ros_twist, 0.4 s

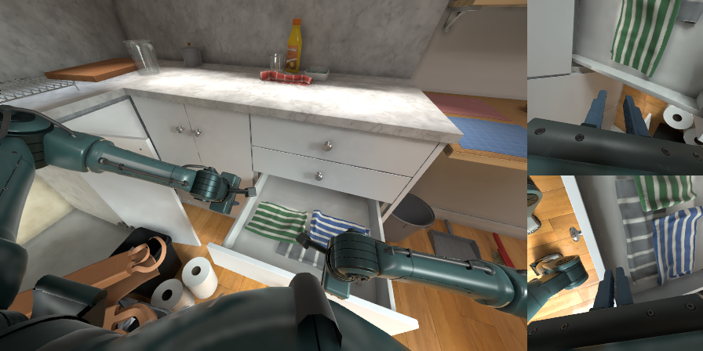R 314 -110 644, 21 -3 -98, 96 -16 22, 5. L 477 186 689, 57 -8 -82, -81 12 -58, 28. Base. Head 12 42. Camera 111 17 1143, 73 15 -67, 21 -98 0

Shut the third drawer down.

right_twist: {linear: {x: -0.109, y: 0.000, z: -0.034}, angular: {x: 0.03, y: 0.17, z: 0.00}}
right_gripper: {position: 0.008}
left_twist: {linear: {x: 0.000, y: 0.000, z: 0.000}, angular: {x: 0.00, y: 0.00, z: 0.00}}
left_gripper: {position: 0.028}
cmd_vel: {linear: {x: 0.000, y: 0.000}, angular: {z: 0.000}}
head: {pan: 0.00, tilt: 0.00}
